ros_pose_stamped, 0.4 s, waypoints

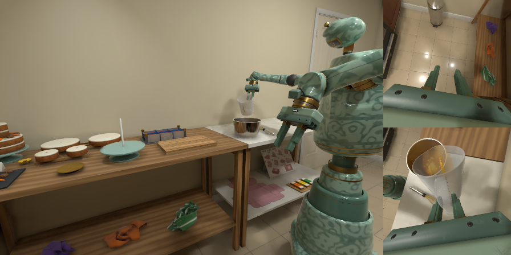R 557 -418 1111, 13 46 -88, 97 -24 2, 22. L 328 574 1039, 37 37 -85, 72 -70 0, 36. Base. Camera 362 1166 1222, 41 -88 -22, -91 -42 -3
right_pose: {position: {x: 0.5572, y: -0.4175, z: 1.1109}, orientation: {x: -0.763, y: -0.597, z: -0.201, w: 0.144}}
right_gripper: {position: 0.0216}
left_pose: {position: {x: 0.3276, y: 0.5737, z: 1.0385}, orientation: {x: -0.887, y: -0.374, z: -0.250, w: 0.105}}
left_gripper: {position: 0.0359}
base: {forward: 0.0000, left: 0.0000, turn_left: 0.000}

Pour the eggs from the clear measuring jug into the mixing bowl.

right_pose: {position: {x: 0.5930, y: -0.4306, z: 1.0809}, orientation: {x: -0.813, y: -0.421, z: -0.360, w: 0.181}}
right_gripper: {position: 0.0000}
left_pose: {position: {x: 0.3273, y: 0.5734, z: 1.0387}, orientation: {x: -0.887, y: -0.374, z: -0.250, w: 0.105}}
